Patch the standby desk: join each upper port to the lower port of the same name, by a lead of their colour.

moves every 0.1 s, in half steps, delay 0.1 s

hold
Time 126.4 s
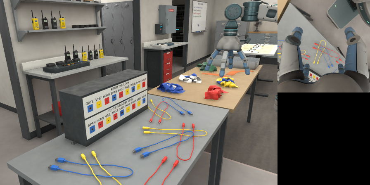C519 R606559506500600500445500416160t500407658i593500658m500593658r407500658e671504477

Ri503500499r497500499
Ri511500495r489500495
Ri518500490r482500490
Ri521500487r479500487
hold
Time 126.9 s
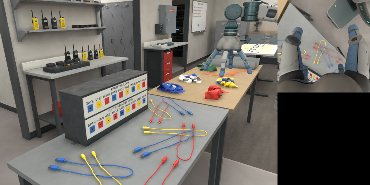C519 R606559506500600500445500416160t500407658i605500652m500593658r395500652e671504477

Ri513500491r487500491
Ri508500494r492500494
Ri507500494r493500494
Rt500501500i505500496m500499500r495500496
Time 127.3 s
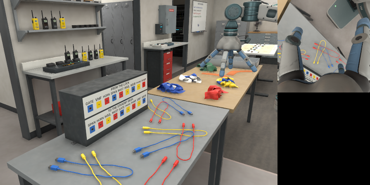C519 R606559506500600500445500416160t500407658i620500641m500593658r380500641e671504477

R500498500t500512500m500488500
R500494500
R500494500t500511500m500489500
Rt500510499m500490499
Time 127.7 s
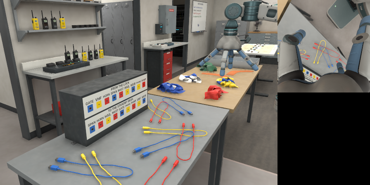C519 R606559506500600500445500416146t500418658i624500638m500583658r376500638e671504477

Rt500511500m500489500
Rt500511500m500489500
Rt500512500m500489500
Rt500511500m500489500
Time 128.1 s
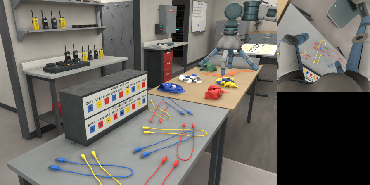C519 R606558506500600500445500416122t500430658i624500638m500571658r376500638e671504477

Rt500511500m500489500
Rt500512500m500489500 B501500503
Rt500512500m500489500 B505500511
Rt500512500m500489500 B510500525
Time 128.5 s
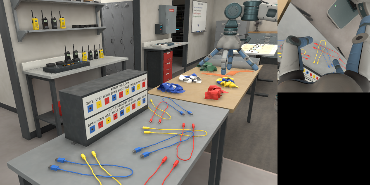C519 R605558506500600500446500416095t500444658i624500638m500559658r376500638e670504477

R496500499t500512489m500488499 B515501540
Rt500512480m500488491 B520501552
Rt500513472m500488482 B524501559
Rt500511479m500486471 B527502565
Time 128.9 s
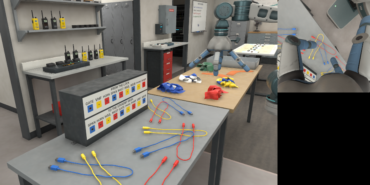C519 R589558497500600500457500410065t500461644i624500638m500545654r376500638e660504477

Rt500511488m500488476 B529502571
Rt500509496m500489485 B529502572
R499500498t500505499m500491494 B529502570
Rt500504499i499500501m500497497r501500501 B527502567
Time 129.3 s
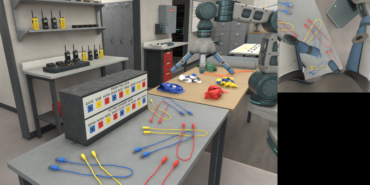C519 R565558478500600500478500402037t500474627i624500638m500530628r376500638e639504475

Rt500508495i497500503m500490492r503500503 B525502560
R502498499t500502499i499500500m500497498r501500500 B521501551
R503498501t500505496i497500502m500490494r503500502 B517501540
Rt500496502i501500499m500502504r499500499 B512501529
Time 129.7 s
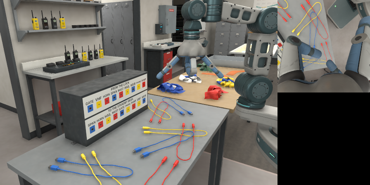C519 R549558459500600500496500400025t500479625i623500639m500523624r377500639e622504469

R502500501 B507500517
R501500504 B503500502
Ri501500499r499500499 B504500489
B508500475
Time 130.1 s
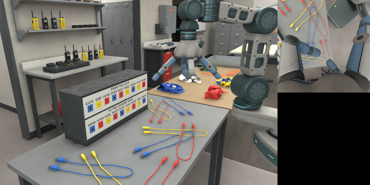C519 R546558456500600500499500400030t500476627i624500638m500524627r376500638e616504466

B513500461
B517500449
R501500502 B520499440
R501500502 B523499433
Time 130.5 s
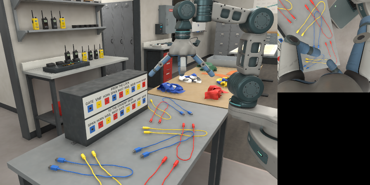C519 R543558470500600500487500401030t500475627i624500638m500525627r376500638e614504471

B525499428
B526498425
B526498424
R501500502 B525498429
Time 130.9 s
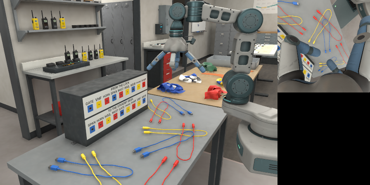C519 R541558497500600500465500406030t500475627i624500638m500525627r376500638e611504482

B522499435
B520499443
B517499453
B512499465
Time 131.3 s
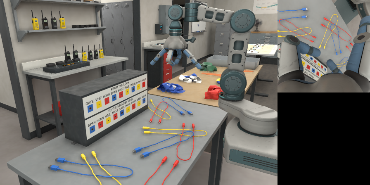C519 R545558520500600500448500414030t500475627i624500638m500525627r376500638e611504492

R500500497 B507499479
B503500493
R497498497
hold
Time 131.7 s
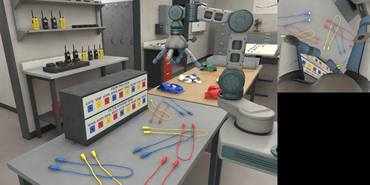C519 R547558526500600500444500417030t500475627i624500638m500525627r376500638e611504496

hold
hold
hold
Ri487500510m500492503r513500510
Ri478500516r522500516
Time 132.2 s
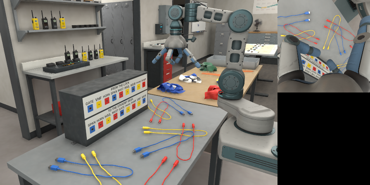C519 R546558526500600500444500417030t500475627i624500638m500525627r376500638e611504496

Ri481500513m500492503r519500514
Ri477500513m500491503r523500513
Ri476500511m500491502r524500511
Ri475500510m500491502r525500510
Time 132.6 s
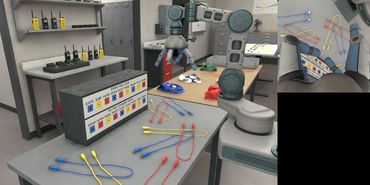C519 R546558526500600500444500417022t500475627i603500653m500516631r397500653e611504496

Ri475500508m500496504r525500508
Ri474500506m500499505r526500506
Ri474500504m500502506r526500504
Ri474500502m500503507r524500502
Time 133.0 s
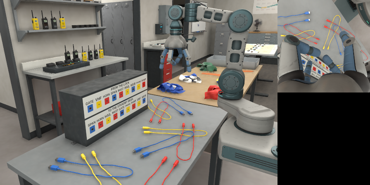C519 R546558526500600500444500417015t500475627i574500664m500509635r426500664e611504496

Ri474500500m500504507r518500500
Ri474500498m500504507r514500499
Ri474500496m500505507r510500498 E502502
Ri475500494m500506506r509500498 E517518
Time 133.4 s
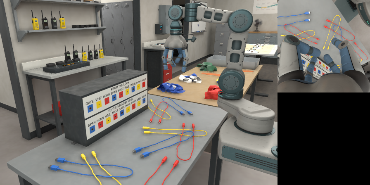C519 R546558526500600500444500417019t500475627i544500666m500513643r450500666e611504496

Ri476500492m500506506r508500497 E540543
Ri476500491m500506506r508500497 E559565
Ri477500489m500506506r508500497 E562567
Ri478500487m500506505r508500496 E544548
